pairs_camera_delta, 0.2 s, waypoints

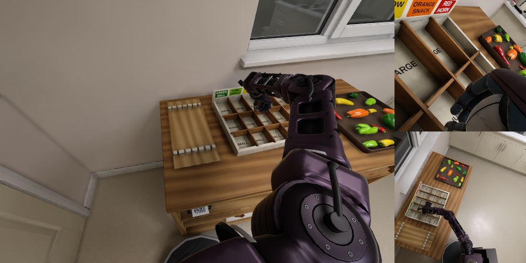R 304 -113 759, 0 66 75, 93 -28 25, 8, tips 14 30 104, 18 51 104, 3 50 106, -12 51 101, -23 55 92. Base. Head -34 49. Camera 583, 0 -66 -75

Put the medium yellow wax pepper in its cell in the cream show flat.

position x=+6 y=-7 z=-13 rotation rx=-3.1 ry=-9.6 rz=-10.2 grip=+2 thumb thumb_x=-1 thumb_y=-2 thumb_z=+0 index index_x=+0 index_y=-1 index_z=+0 middle middle_x=+0 middle_y=+1 middle_z=+0 ring ring_x=+1 ring_y=+0 ring_z=+1 little little_x=+0 little_y=+0 little_z=+0 | base forward=+0 left=+0 turn_left=+0.0
